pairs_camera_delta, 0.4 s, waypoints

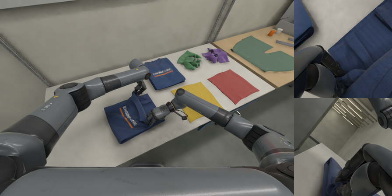R 22 150 657, -55 65 53, -73 -7 -67, 1, tips 12 34 123, 24 49 124, 6 54 127, -13 48 121. L -79 -28 782, -55 66 51, -72 -6 -69, 0, tips 13 -42 123, 24 -52 125, 6 -56 126, -13 -47 121. Base. Head 0 55. Camera 1506, 0 -57 -82

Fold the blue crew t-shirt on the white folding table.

R: position x=+11 y=+5 z=+13 rotation rx=-0.6 ry=-1.0 rz=+0.8 grip=-1 thumb thumb_x=+11 thumb_y=+42 thumb_z=-22 index index_x=-2 index_y=-25 index_z=-14 middle middle_x=+0 middle_y=-18 middle_z=-10 ring ring_x=+0 ring_y=-1 ring_z=+0 | L: position x=+10 y=+3 z=+14 rotation rx=-0.1 ry=-1.2 rz=+0.8 thumb thumb_x=+11 thumb_y=-39 thumb_z=-23 index index_x=-2 index_y=+25 index_z=-13 middle middle_x=+0 middle_y=+15 middle_z=-8 ring ring_x=-1 ring_y=+0 ring_z=+0 | base forward=+0 left=+0 turn_left=+0.0
